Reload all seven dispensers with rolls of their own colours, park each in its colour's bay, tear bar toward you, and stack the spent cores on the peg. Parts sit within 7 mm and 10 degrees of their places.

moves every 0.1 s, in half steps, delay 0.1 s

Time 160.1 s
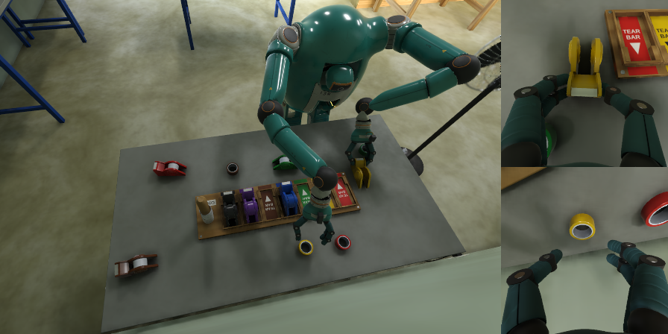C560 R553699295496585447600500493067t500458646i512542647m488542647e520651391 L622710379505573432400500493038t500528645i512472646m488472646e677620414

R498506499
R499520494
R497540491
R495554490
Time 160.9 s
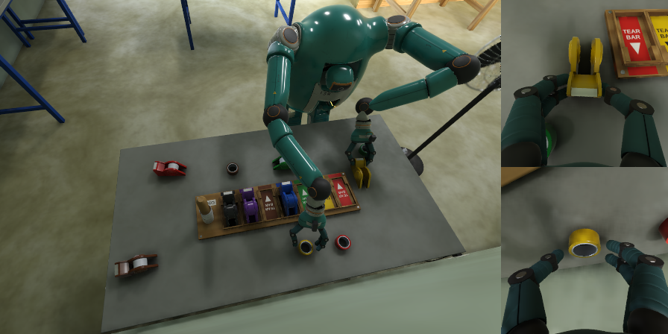C560 R552714293496585447600500493054t500465646i512535647m488535647e526657392 L622710379505573432400500493038t500528645i512472646m488472646e677620414

Rt500508498i500494499m500494499
Rt500517495i500488497m500487497
Rt500525491i500482495m500480494
Rt500522493i500484496m500480495
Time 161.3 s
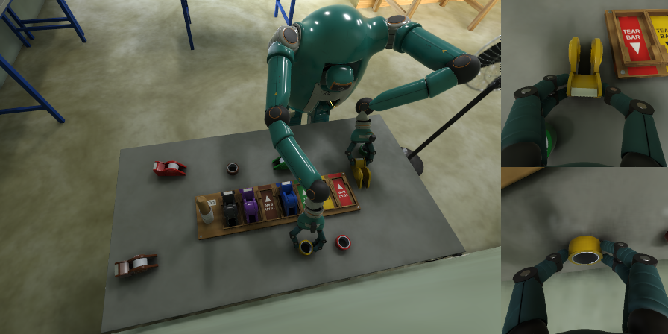C560 R552716293496585447600500493045t500469645i512530646m488533647e526657392 L622710379505573432400500493038t500528645i512472646m488472646e677620414

Ri500484496m500480495
Rt500520494i500485497m500481495
R501498498i500486497
Rt500519495m500482496
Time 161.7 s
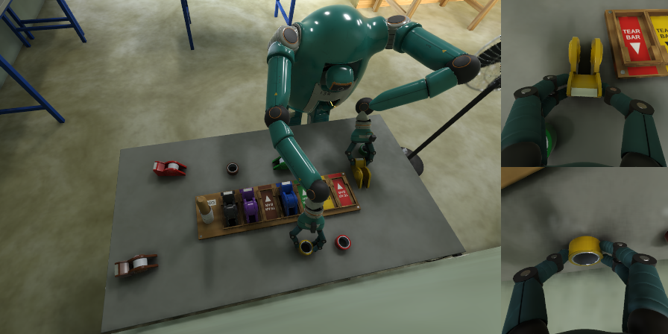C560 R552716293496585447600500493043t500470645i512529646m488532647e526657392 L622710379505573432400500493038t500528645i512472646m488472646e677620414

hold
hold
R502482501501500498500t500518495i500487497m500483496
R504462505500498496500
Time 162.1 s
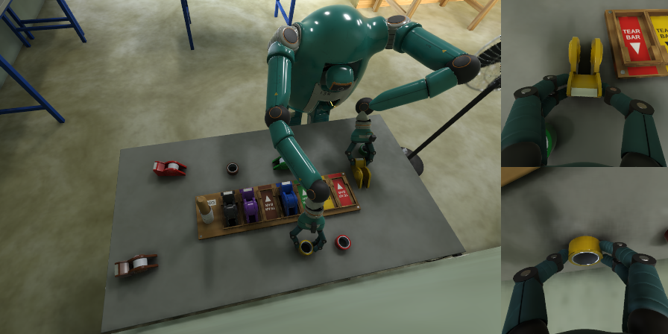C560 R552715293496585447600500493044t500470645i512529646m488532647e526657392 L622710379505573432400500493038t500528645i512472646m488472646e677620414

R518454516506496483500i500488497
R536460536515492469500
R558470554522488452500e456502509
R572482568526486441500
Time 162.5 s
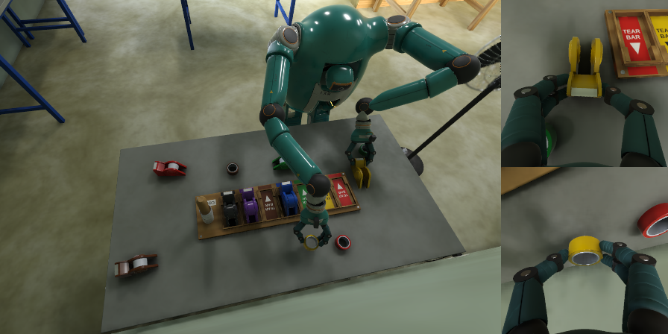C560 R557707297508587452599488496044t500470645i512529646m488532647e520655392 L622710379505573432400500493038t500528645i512472646m488472646e677620414

R576486578531490434500
R575486582535498435500
R569484585545510438500
R567484591554518442500
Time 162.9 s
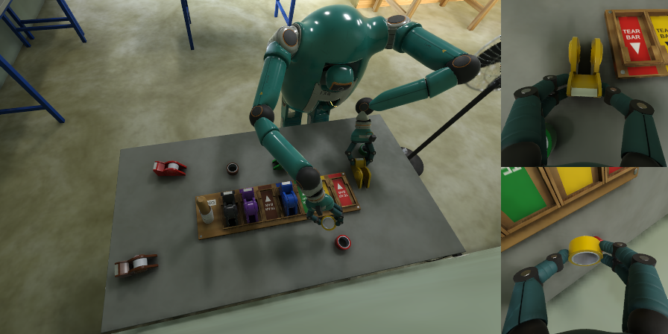C560 R576702316555580475581442490044t500470645i512529646m488532647e511664398 L622710379505573432400500493038t500528645i512472646m488472646e677620415

R563484591560524451500
R560484591568530458500
R564484589572532466500e491538525
R570486586572532473500
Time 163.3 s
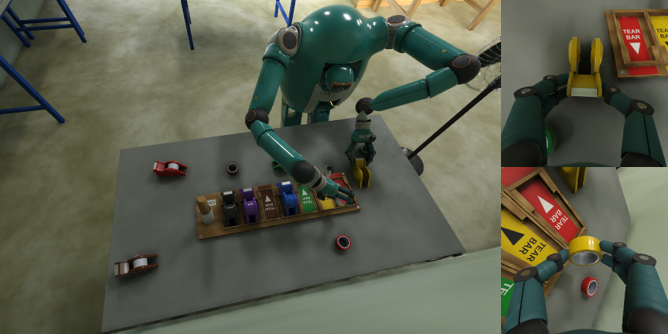C560 R590698337577563495550433445044t500470645i512529646m488532647e508674403 L622710379505573432400500493038t500528645i512472646m488472646e677620415

R579486580572534480500
R584488576574534486500
R586488570570534491500
R581490562563530495500
